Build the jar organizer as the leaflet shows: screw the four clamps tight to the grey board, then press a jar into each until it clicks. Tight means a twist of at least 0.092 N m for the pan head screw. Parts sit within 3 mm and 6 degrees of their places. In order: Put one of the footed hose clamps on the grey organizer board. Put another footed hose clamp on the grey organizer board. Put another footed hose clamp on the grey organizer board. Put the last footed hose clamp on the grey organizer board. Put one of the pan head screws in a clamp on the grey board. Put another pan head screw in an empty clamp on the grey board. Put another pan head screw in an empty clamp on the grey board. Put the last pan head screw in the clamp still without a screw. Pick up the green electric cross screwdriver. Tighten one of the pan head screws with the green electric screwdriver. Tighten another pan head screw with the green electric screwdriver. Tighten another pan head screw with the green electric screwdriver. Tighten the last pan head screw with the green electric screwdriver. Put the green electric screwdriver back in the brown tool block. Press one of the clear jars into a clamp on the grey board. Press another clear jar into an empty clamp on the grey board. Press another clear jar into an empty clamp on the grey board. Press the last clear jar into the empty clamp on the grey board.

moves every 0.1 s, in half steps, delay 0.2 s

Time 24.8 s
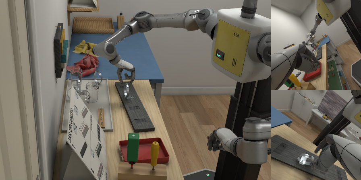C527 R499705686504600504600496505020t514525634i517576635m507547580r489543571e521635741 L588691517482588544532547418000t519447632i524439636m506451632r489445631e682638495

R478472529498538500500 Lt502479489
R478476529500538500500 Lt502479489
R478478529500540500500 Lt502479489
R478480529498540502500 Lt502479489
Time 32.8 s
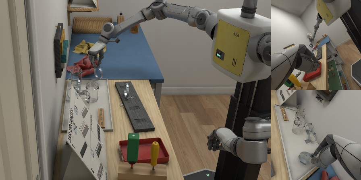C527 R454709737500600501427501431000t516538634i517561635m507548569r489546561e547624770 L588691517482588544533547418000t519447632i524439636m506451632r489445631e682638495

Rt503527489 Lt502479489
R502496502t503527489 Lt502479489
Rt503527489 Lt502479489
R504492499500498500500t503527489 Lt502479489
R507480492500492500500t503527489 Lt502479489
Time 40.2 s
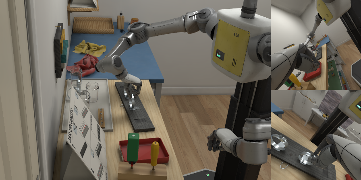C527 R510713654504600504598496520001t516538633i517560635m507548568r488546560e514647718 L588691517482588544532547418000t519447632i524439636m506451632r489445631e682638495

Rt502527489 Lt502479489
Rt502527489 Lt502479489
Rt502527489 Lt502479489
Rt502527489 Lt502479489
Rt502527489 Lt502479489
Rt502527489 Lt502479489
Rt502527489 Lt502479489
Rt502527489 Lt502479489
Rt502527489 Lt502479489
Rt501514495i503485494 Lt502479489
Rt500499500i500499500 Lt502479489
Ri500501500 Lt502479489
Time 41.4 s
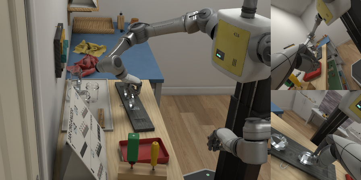C527 R510713654503600504598496520001t516537633i518561635m507548568r488546560e514647718 L588691517482588544532547418000t519447632i524439636m506451632r489445631e682638495

Lt502479489
Rt500500499i500501500 Lt502479489
Rt500499500 Lt502479489
Rt499496500i499505500m500500501r500500501 Lt502479489
Rt499491500i499511499m500500502r500498505 Lt502479489
Rt499492500m500499508r501499506 Lt502479489
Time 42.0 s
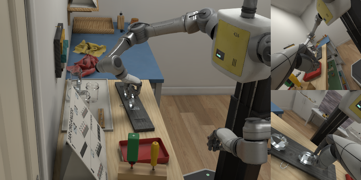C527 R510714654503600504598496520006t516534634i517564636m507548568r488546560e514647718 L588691517482588544532547418000t519447632i524439636m506451632r489445631e682638495

R501498504t499496501m500499505r501499506 Lt502479489
Rm500497505r500499506 Lt502479489
Ri500500501m499498504 Lt502479489
Rt500501500r500499503 Lt502479489
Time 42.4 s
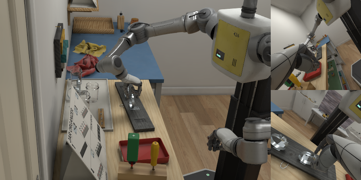C527 R510714654503600504598496520017t515527634i516574635m507547574r489544568e514647718 L588691517482588544532547418000t519447632i524439636m506451632r489445631e682638495

Lt502479489
Rm500501502 Lt502479489
Lt502479489
Lt502479489
Rm500501501 Lt502479489
Rm500501501 Lt502479489
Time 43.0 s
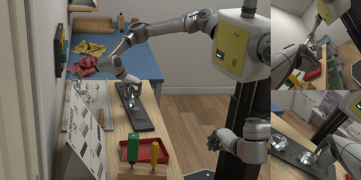C527 R510714654503600504598496520016t515528634i516574636m507546579r489543571e514647718 L588691517482588544532547418000t519447632i524439636m506451632r489445631e682638495

Rm500501501 Lt502479489
Rm500501501 Lt502479489
Lt502479489
R501488504t500498500i500501500 Lt502479489
R501472504500502500500 Lt502479489
R495464505500510500500 Lt502479489
R488466509500520500500 Lt502479489
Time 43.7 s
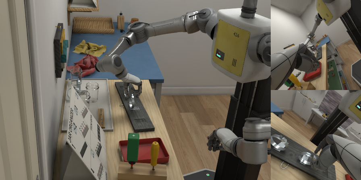C527 R509710654503600504598496518019t515526634i517575636m507547580r489543571e514645719 L588691517482588544532547418000t519447632i524439636m506451632r489445631e682638495

R481468514502528502500 Lt502479489
R474470520502534502500 Lt502479489
R470472521502538500500 Lt502479489
R468474521502540500500 Lt502479489
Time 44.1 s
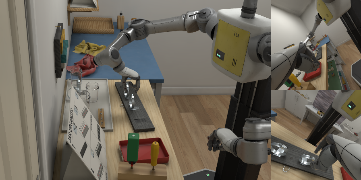C527 R505704656503600505600497500019t514526634i517575636m507547580r489543571e514642724 L588691517482588544532548418000t519447632i524439636m506451632r489445631e682638495

R468476521502540500500 Lt502479489
R468480521502538500500 Lt502479489
R468482521502538500500 Lt502479489
R466484522502538500500 Lt502479489
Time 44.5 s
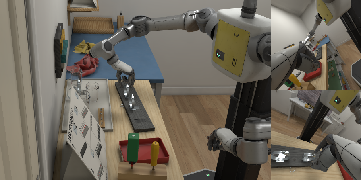C527 R497699661506600506595496468019t514526634i517575636m507547580r489543571e516639730 L588691517482588544533547418000t519447632i524439636m506451632r489445631e682638495

R466486524502538500500 Lt502479489
R466486524502540500500 Lt502479489
R466486524502540500500 Lt502479489
R466488524502538500500 Lt502479489
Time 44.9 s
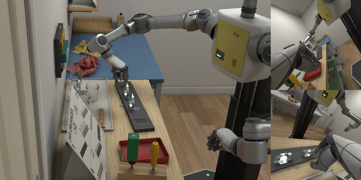C527 R491696665508600506583496445019t514526634i517575636m507547580r489543571e518637735 L588691517482588544533547418000t519447632i524439636m506451632r489445631e682638495

R466490522502538500500 Lt502479489
R466492522502538500500 Lt502479489
R466492522502538500500 Lt502479489
R466492524502540500500 Lt502479489
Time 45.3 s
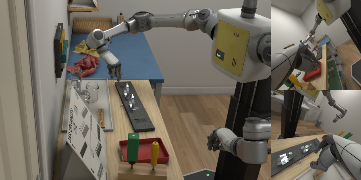C527 R483694669511599505564497423019t514526634i517575636m507547580r489543571e521636740 L588691517482588544533547418000t519447632i524439636m506451632r489445631e682638495

R466492524502540500500 Lt502479489
R466492524500538500500 Lt502479489
R464494524500538500500 Lt502479489
R466494522502538498500 Lt502479489
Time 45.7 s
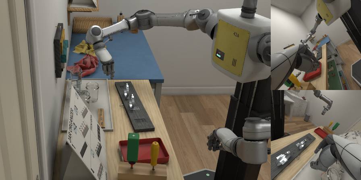C527 R474692675513599502536497407019t514526634i517575636m507547580r489543571e523634744 L588691517482588544533547418000t519447632i524439636m506451632r489445631e682638495

R466496522502538498500 Lt502479489
R464496524500540500500 Lt502479489
R466496524500540500500 Lt502479489
R466496524500538498500 Lt502479489
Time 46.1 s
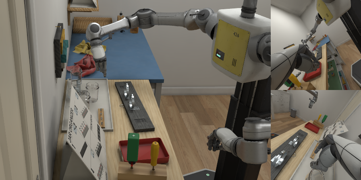C527 R466692679515599499508498400019t514526634i517575636m507547580r489543571e525633747 L588691517482588544533547418000t519447632i524439636m506451632r489445631e682638495

R466500524500538498500 Lt502479489
R466500524500540498500 Lt502479489
R468500521500540498500 Lt502479489
R468500521500538498500 Lt502479489
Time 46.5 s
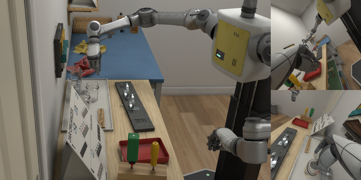C527 R460692683517598495482498402019t514526634i517575636m507547580r489543571e527632750 L588691517482588544533547418000t519447632i524439636m506451632r489445631e682638495

R468502523500538500500 Lt502479489
R466502524500540500500 Lt502479489
R466502524500540498500 Lt502479489
R468504521500538498500 Lt502479489
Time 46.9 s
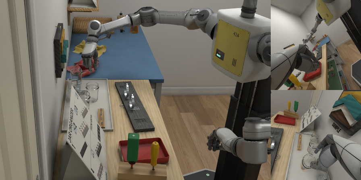C527 R451693688516598489452499413019t514526634i517575636m507547580r489543571e529631752 L588691517482588544533547418000t519447632i524439636m506451632r489445631e682638495

R470506521500538498500 Lt502479489
R470506521498538500500 Lt502479489
R468506521498538500500 Lt502479489
R470510521500540500500 Lt502479489
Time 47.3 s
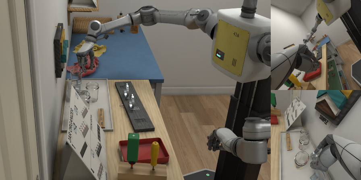C527 R445694692515598484431499427019t514526634i517575636m507547580r489543571e529631753 L588691517482588544533547418000t519447632i524439636m506451632r489445631e682638495

R470512521500540498500 Lt502479489
R472512520498538500500 Lt502479489
R473516518498536500500 Lt502479489
R477518517498534500500 Lt502479489
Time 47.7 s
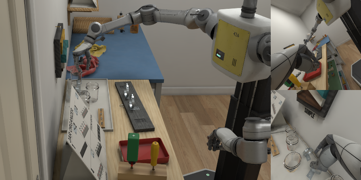C527 R437697696511597479412499453019t514526634i517575636m507547580r489543571e529629754 L588691517482588544533547418000t519447632i524439636m506451632r489445631e682638495

R484516512498528500500 Lt502479489
R490514508500520500500 Lt502479489
R495506503500512500500 Lt502479489
R500502502 Lt502479489
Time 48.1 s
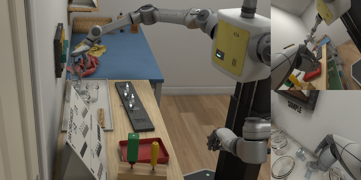C527 R433701699507597476405500469019t514526634i517575636m507547580r489543571e529629753 L588691517482588544533547418000t519447632i524439636m506451632r489445631e682638495

Lt502479489
Lt502479489
Lt502479489
R502498500 Lt502479489
Lt502479489
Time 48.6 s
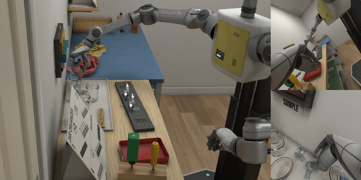C527 R433701699507597476404500471019t514526634i517575636m507547580r489543571e529629753 L588691517482588544533547418000t519447632i524439636m506451632r489445631e682638495

R503498497 Lt502479489
R503498497 Lt502479489
Lt502479489
Lt502479489
Lt502479489
Lt502479489
Lt502479489
Lt502479489
Lt502479489
R502510500 Lt502479489
R500526500502498500500 Lt502479489
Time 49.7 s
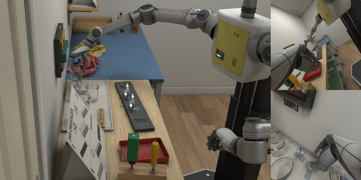C527 R433701698507597476404500471019t514526634i517575636m507547580r489543571e529629753 L588691517482588544533547418000t519447632i524439636m506451632r489445631e682638495

R500540500 Lt502479489
R500548500 Lt502479489
R502544500 Lt502479489
R502532502 Lt502479489
